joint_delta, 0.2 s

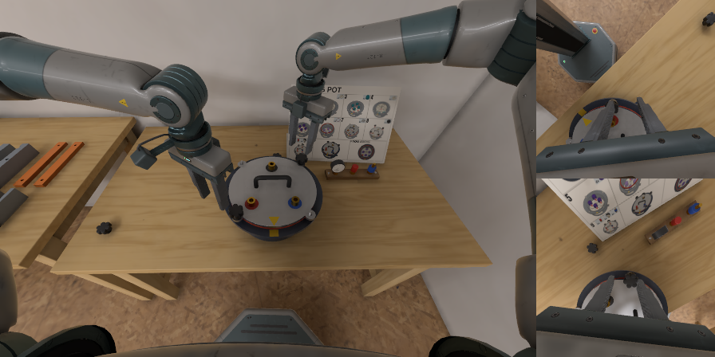R joints 111 22 -113 93 -71 75 105, 627 -91 198, 0 0 -100, -65 -76 0, 52. L joints 107 38 -97 136 -78 83 -115, 409 141 207, 0 0 -100, 53 85 0, 52. Torso joints 644. Base. Camera 132 1 606, 65 2 -76, 2 -100 0

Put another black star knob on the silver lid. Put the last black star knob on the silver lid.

R470472532424492532223510 L508625466519483512644510 B500500500
